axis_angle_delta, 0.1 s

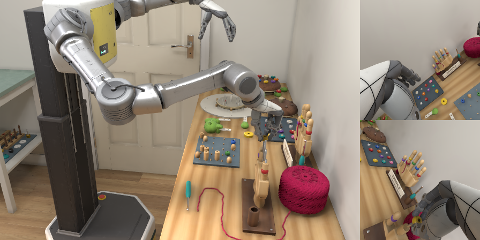R 769 -301 222, 4 -1 -100, 77 63 2, 11, tips 16 37 134, 27 64 136, 7 66 136, -11 46 60. L 556 85 440, 0 0 -100, -100 0 0, 104, tips 9 10 133, 25 -112 135, 6 -113 135, -11 -113 131. Base. Camera 720 -1289 731, -20 88 -43, 98 22 0

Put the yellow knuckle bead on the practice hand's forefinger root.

right position: 0.0 0.0 -0.1; gripper: 0.0; thumb: 0.0 1.3 -0.5; index: -0.2 -0.8 -0.3; middle: 0.0 -0.7 -0.3; ring: 0.0 0.0 0.0
left position: 0.0 0.0 0.0
base: 0.0 0.0 0.0
